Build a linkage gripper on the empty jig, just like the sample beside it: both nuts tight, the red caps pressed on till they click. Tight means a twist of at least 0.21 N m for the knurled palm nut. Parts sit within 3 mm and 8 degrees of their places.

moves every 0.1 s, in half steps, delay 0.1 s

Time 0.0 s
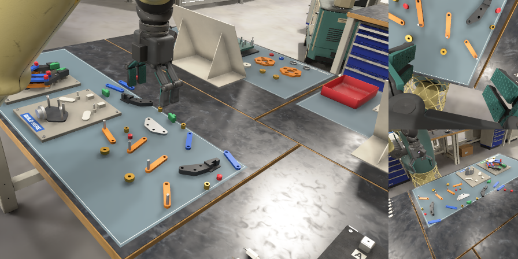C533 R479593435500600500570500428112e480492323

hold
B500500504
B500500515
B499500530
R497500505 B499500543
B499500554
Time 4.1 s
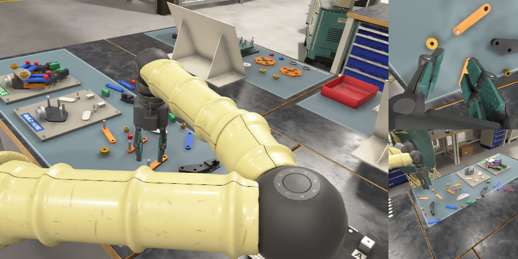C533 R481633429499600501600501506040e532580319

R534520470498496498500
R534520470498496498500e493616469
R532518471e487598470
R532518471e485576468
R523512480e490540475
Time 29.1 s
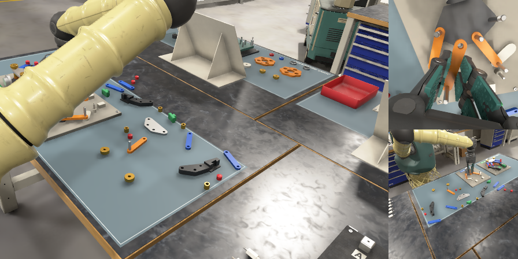C533 R406638508500600500476500597018e486538430

R502508498
R502510498502500500500
R502510500
R500510500
R500510500
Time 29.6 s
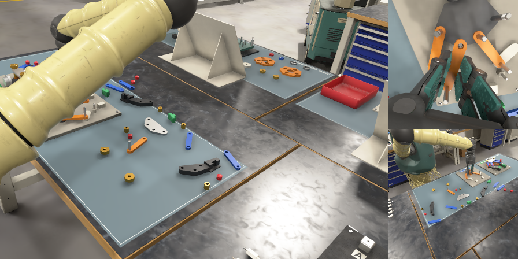C533 R407640508500600501476499597018e486538430

R500512500
R500510498
R500510498
R500510500e503512504
R500512500
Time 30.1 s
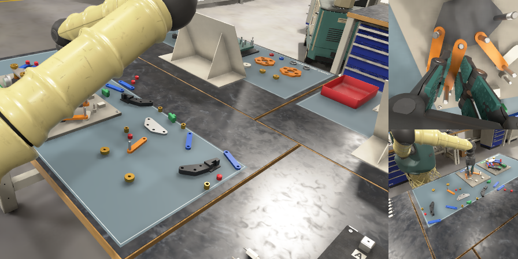C533 R407643508500600501476499597018e487540431

R500512500
R500510500
R500510498
R500510498
R500512500
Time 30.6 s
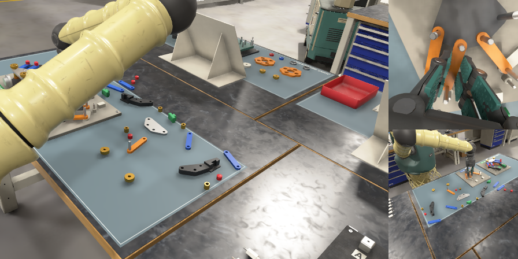C533 R407647508500600501476499597018e487541432

R500510500
R500510500
R500510498500500500500
R500508500
R500506500500500500510
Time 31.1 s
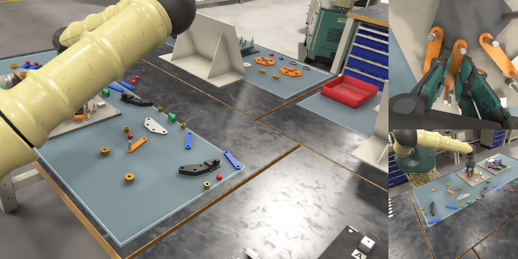C533 R407650508500600501476499597018e486543433

R500502500500500500509
hold
hold
hold
hold
R498474500
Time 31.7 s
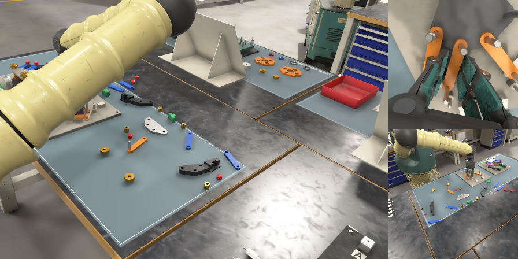C533 R407650508500600501476499597027e486543433

R498448500e504480485
R501432496e509476478
R513432492500498500514e512474472
R535446480500490500500e530482457
R557468465498480500500e548498446
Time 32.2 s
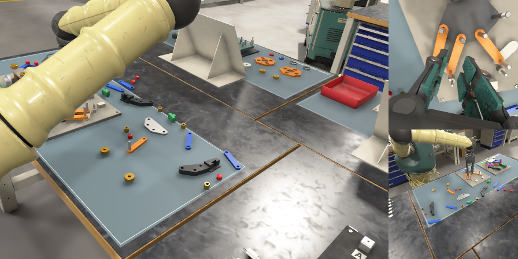C533 R410634506500600501473499596039e490537425

R581486449498468500500e568512428
R598496440498456500500e580522414
R605500433498452498500e582530406
R603500435500452498500e577534401
R603506435500450500500e571538398
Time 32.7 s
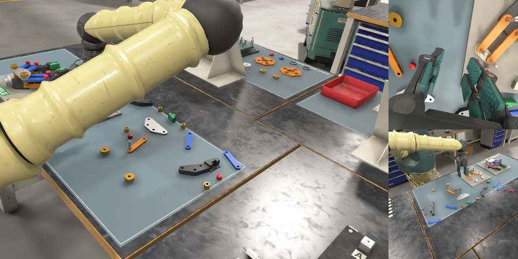C533 R436633490500600501438499578041e511543401

R603512435498452500500e565544399
R601522437498454498500e558548404
R590528443498460498500e547550414
R570526454498474498500
R546520470
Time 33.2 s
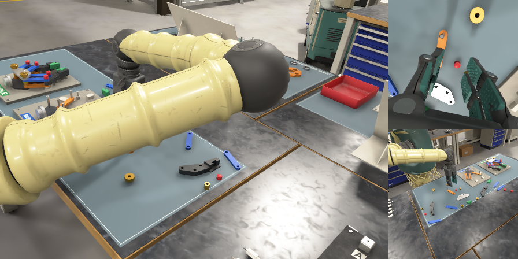C533 R462638474499600500413499550041e526556375

R520510487500496498500
R504502497
R500500500
hold
R500504500500502500491
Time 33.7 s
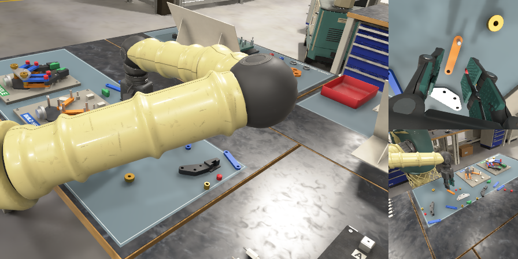C533 R465640472500600500412500548041e527557372

R498520502
R498540502
R500554502
R500556500500498500500e502522514
R500544500
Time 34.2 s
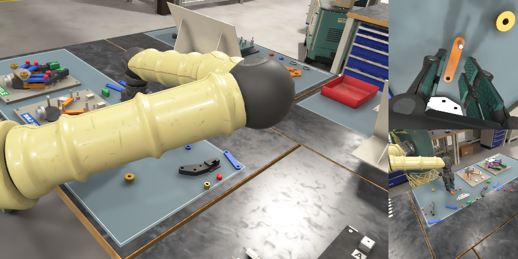C533 R465651473500600500412500548032e527560375

R498528498500500500500
R498512498
hold
hold
R500500500500500500469
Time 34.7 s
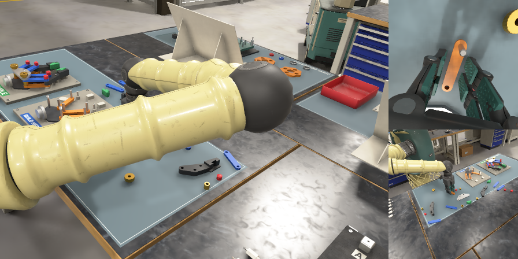C533 R465655472500600500412500548032e527561376

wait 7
R498498500
hold
hold
hold
R498470500
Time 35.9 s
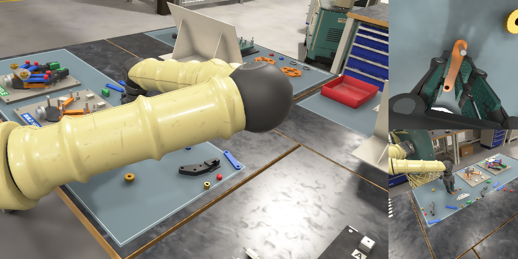C533 R465655472500600500412500548018e527561376

R498440500
R492422503500506500500e496476488
R485422508500514498500e492474501
R467434523500532498500
R449454534500550500500
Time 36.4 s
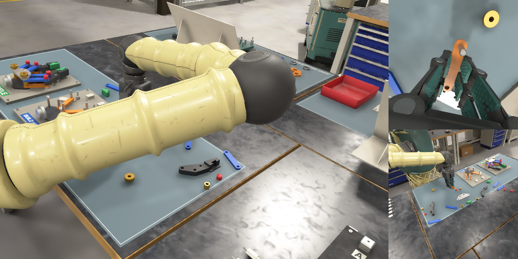C533 R461637475500600501419500559018e525554376

R435472539500564500500
R433486539500574500500e462462567
R436494541500578500500e460466567
R436498541500578502500e456466566
R432500543502576500500e452464566
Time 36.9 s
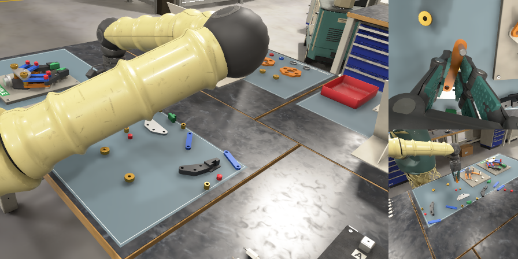C533 R444633486500600499476501597018e514542395

R430498544502576500500e448464567
R430498542502578500500e445464563
R434500541502578500500e443466560
R436500541500576500500e440468558
R434498541500578502500e436468557
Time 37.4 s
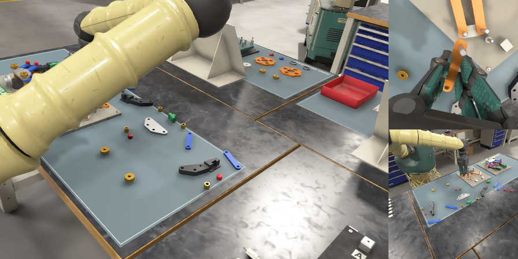C533 R427633496501600500541500591018e501534410

R434498541502578500500e434466553
R434498541502576500500e429468552
R434498541502576500500e427470548
R434500541502578500500e424470546
R434500541502578500500e420470545
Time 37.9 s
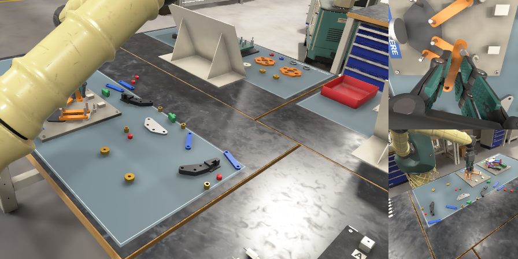C533 R406633509500600500595500532018e477524428

R432498541502576500500e418474543
R426500546502570502500
R423502549500562502500
R437508538500538500500
R457514525502516500500
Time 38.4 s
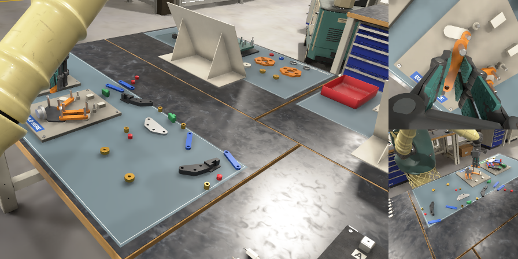C533 R387633521500600499597499474018e454519440

R482512511e486512514
R496508503
hold
hold
hold
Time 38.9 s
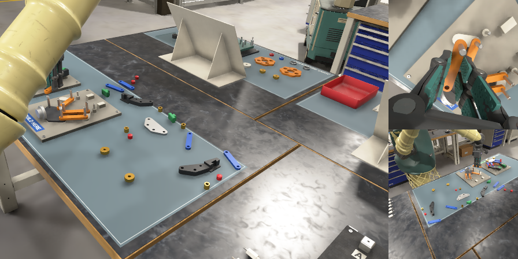C533 R385636523500600500596500472018e452521442

R500502500
R500506498
R498510498500500502500
R498510498
R500510500
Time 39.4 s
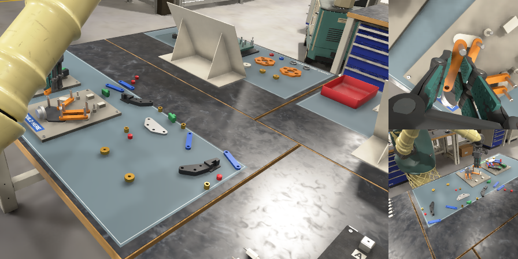C533 R384637523499600500596501472018e452522442

R500510500
R500512500
R498512498
R498510498
R498510498
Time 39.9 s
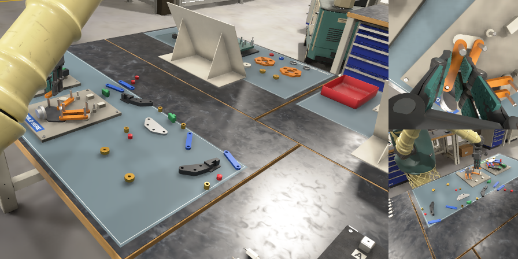C533 R385640523499600500596501473018e452523443

R498512500
R498514500
R498516498
R498510498
R498510498
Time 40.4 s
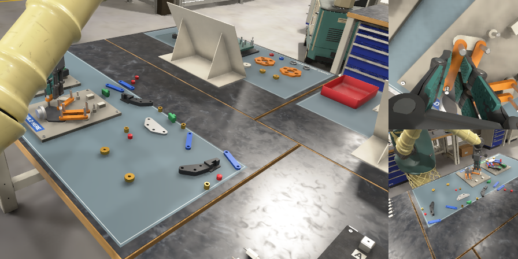C533 R385644523499600500596501473018e451524444

R498510498e505510505
R498510498
R498510498
R498510498
R498510498
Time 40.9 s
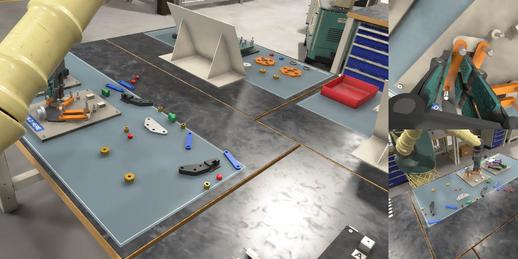C533 R385647523499600500596501473018e451526446

R498512498
R498512498
R498510498
R498510498
hold
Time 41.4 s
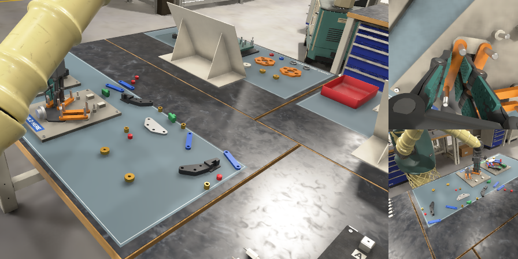C533 R385650523499600500596501473018e451527447

R498504498500500500510
R498502498500500500509
hold
R500498500
hold
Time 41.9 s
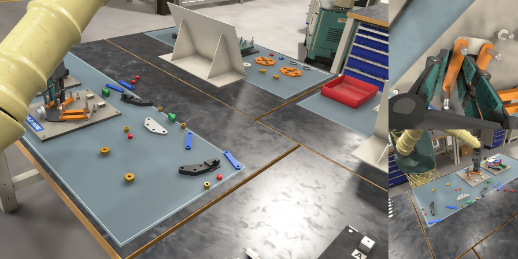C533 R384650523499600500596501473027e451527447

hold
hold
R500476500
R502450500e510482484
R504432499e517476477
R514428502500500500512
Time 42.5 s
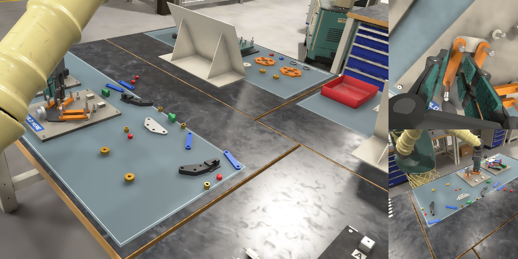C533 R385645523499600500596501473027e452525445

R543444505
R574468506e548496470
R601486508e564508470
R615498508e568514469
R617500510e566516467
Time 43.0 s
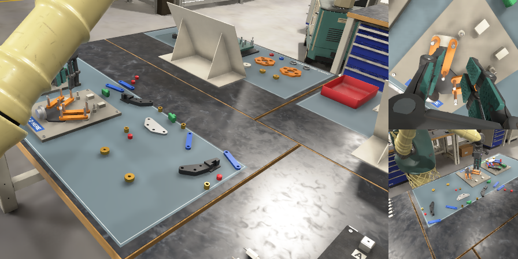C533 R403633524499600501596501473039e467522435

R617500510e562518468
R619500509e558520469
R619500509500500498500e554520469
R619500509e552522471
R619502507e550522472
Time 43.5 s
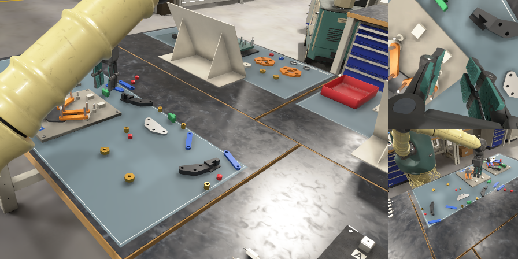C533 R436633527499600500596501473039e483528426

R617510510e545526477
R617518510e540530482
R611524509500500498500e536534486
R601524508e533532489
R576520506e521526495
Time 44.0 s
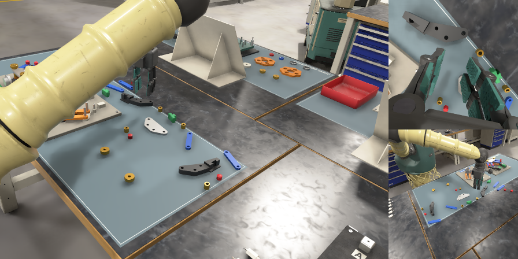C533 R468637529499600500596501473039e495536420

R549514504e512516498
R523506502e506508499
hold
hold
hold
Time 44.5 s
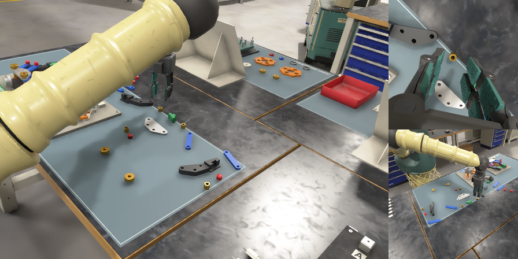C533 R478640530499600500596501473039e497539420

R498520500500500500492
R498540500
R498552500
R498552500e502524514
R498540498e504520510
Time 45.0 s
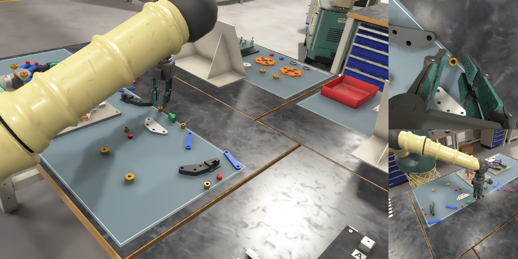C533 R478649530500600500596500473031e497543422

R500526498e501512506
R500510500e500504502
R498502500e500504502
Re502502500
hold
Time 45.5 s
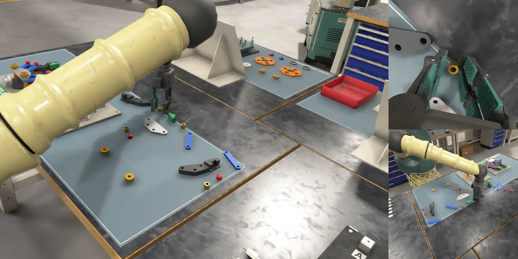C533 R478654530500600500596500473031e497545423

hold
R500500498500500498470
hold
R498500500500500500500
hold
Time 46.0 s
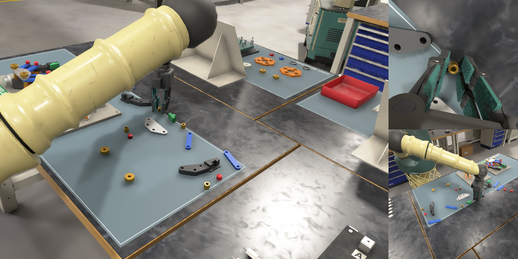C533 R478654530500600500596500473012e497545423

hold
hold
R500474500
R498446500
R494428499e497470482
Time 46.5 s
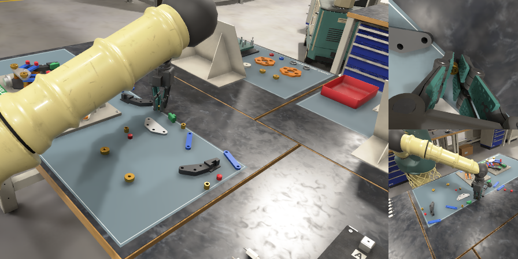C533 R478650530500600500596500473011e497544423

R487426496e497470482
R472436492e494468485
R453452487
R430468479
R409480474
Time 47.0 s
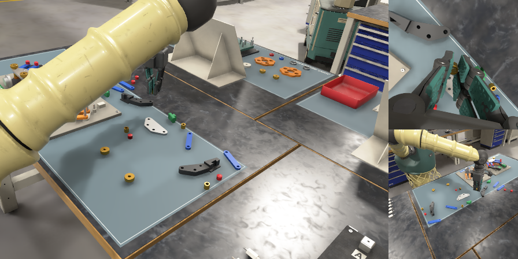C533 R467633527500600500596500473011e494532418

R396490468e474470504
R389496467e475474506
R387500465e469472511
R387500465e464472514
R387498467e458472517
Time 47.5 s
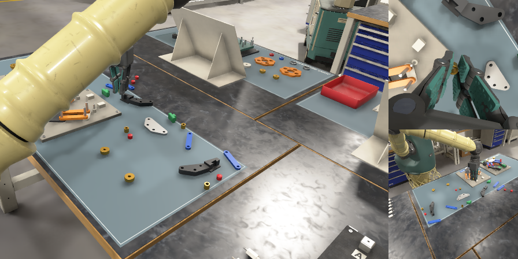C533 R437632518501600500596499473011e485523420

R387498467e454472519
R385500468e453474522
R387500467e449476522
R394502468e449478522
R406508470e453484522
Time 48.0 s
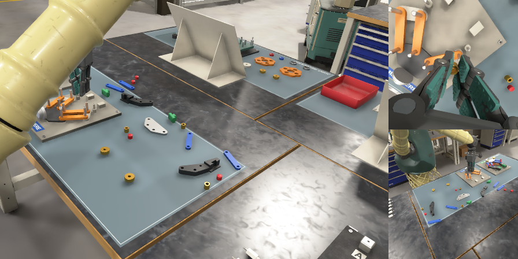C533 R407632509501600500596499473011e470516426

R436518482
R466524491
R487518496
R498510498
hold
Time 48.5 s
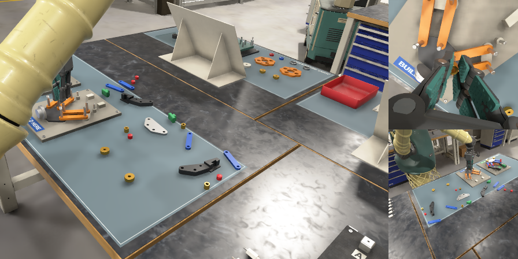C533 R397637506500600500596500473011e465516430

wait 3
R500500500
R500504500
R500510500500500502500
R500512500
R500510500
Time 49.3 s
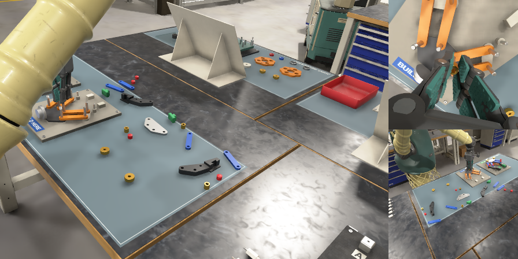C533 R398639506499600500596501473011e465517431

R498510500
R498510500
R500510500
R500510498
R500512498
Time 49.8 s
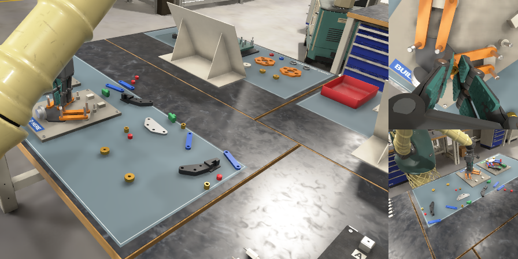C533 R398641506499600500596501473011e464517432

R500512500e503510508
R498512500
R500512500
R500510498
R498510498
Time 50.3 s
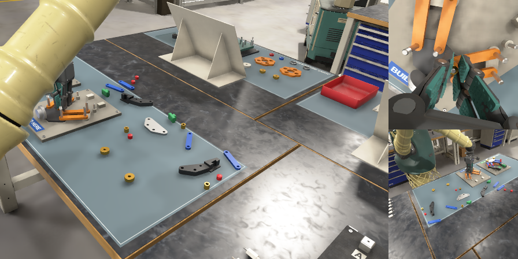C533 R398645506499600500596501473011e465519434

R498510500
R500510500
R500508498
R500504498500500500510
R498500500500500500507
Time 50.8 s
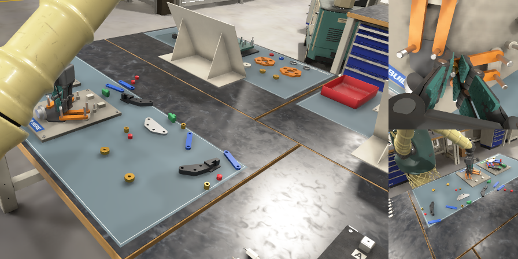C533 R398647506499600500596501473012e464520435

hold
R500500500
hold
hold
R498494500
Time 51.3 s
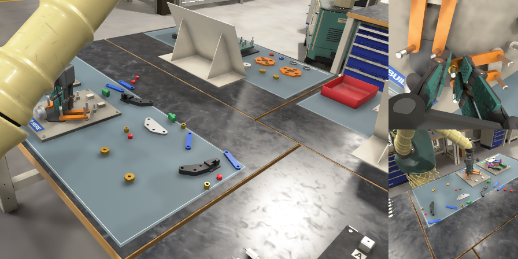C533 R398647506499600500596501473019e464520435

R498474500
R502452500e511482478
R510440496e520482471
R521444493500498500520e525482466
R547460489500488500500e542492459
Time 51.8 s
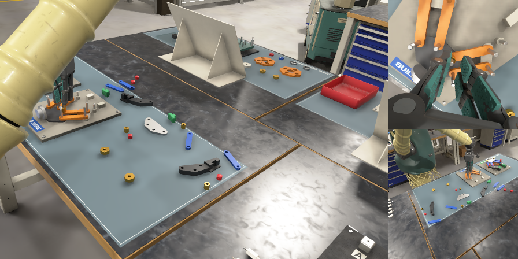C533 R400636505499600500596501473020e468516428

R576478482500480500500e563506451
R601492474500472500500e582518442
R617498469498466498500e591526435
R619502469498464498500e589532433
R617508469500464498500e582534432
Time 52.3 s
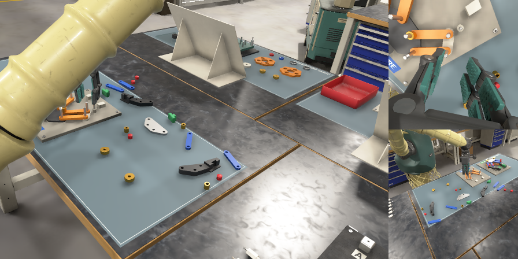C533 R424633499499600500600501497039e485519415

R613520470500464498500e577538435
R607530473500468498500e566540443
R582530479500480498500e546532458
R552522486498490498500
R525512492
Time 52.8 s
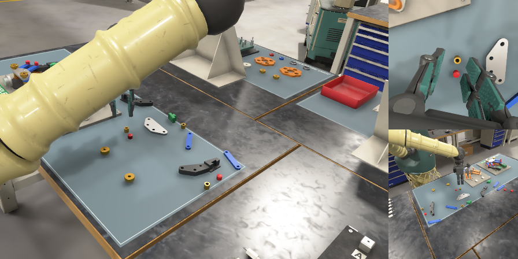C533 R452639492500600500597500524039e506530398

hold
hold
hold
hold
R496498503
R496510503502500500492
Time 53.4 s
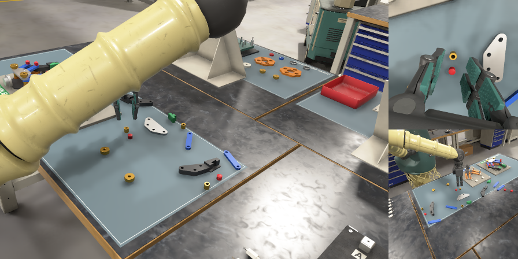C533 R453640492500600500597500524039e506530398

R498530500
R498546500
R498554500e503524522
R498548500
R500532500
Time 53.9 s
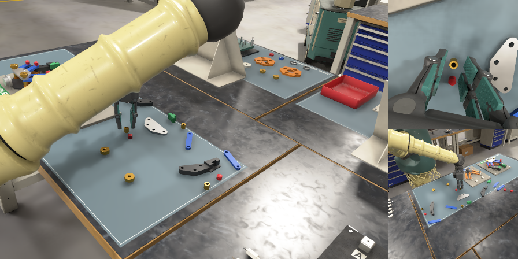C533 R453650492500600500597500524031e506533401

R500518498
hold
R498502500
hold
R500500500500500500470
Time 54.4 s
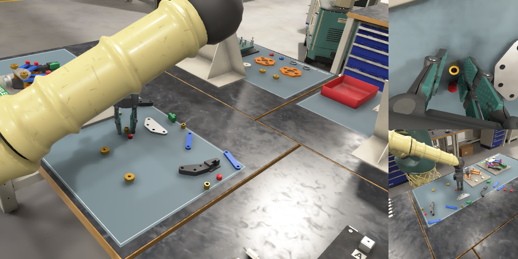C533 R453654492500600500597500524031e506535403

hold
hold
hold
hold
hold
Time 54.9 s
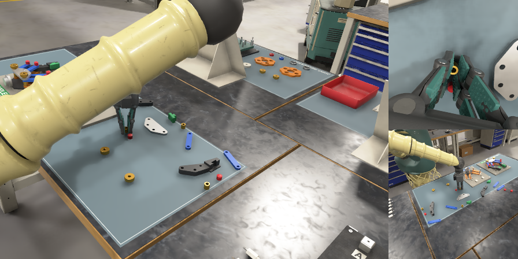C533 R453654492500600500597500524011e506535403

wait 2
R500470500
R498438500e502480475
R492424501500502500500e498476476
R485428504498506500500e490472485
R468440513498514500500
